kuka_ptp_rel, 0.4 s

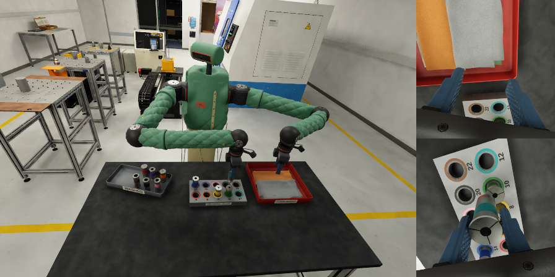R joints 85 17 -80 101 86 -99 -7, 707 120 1040, 0 0 -100, 100 0 0, 37. L joints 86 66 -79 116 91 -97 -55, 687 368 1057, 0 0 -100, 97 -26 0, 56. Torso joints 673. Base. Camera 1454 -88 1747, -83 8 -56, 4 100 7

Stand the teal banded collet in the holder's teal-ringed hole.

R: PTP_REL {A1 -1.05, A2 -5.08, A3 -1.00, A4 -5.55, A5 -2.04, A6 1.12, A7 -0.61}
R: GRIP(26.6)
L: PTP_REL {A1 0.03, A2 -0.07, A3 0.00, A4 0.04, A5 -0.01, A6 -0.05, A7 0.11}
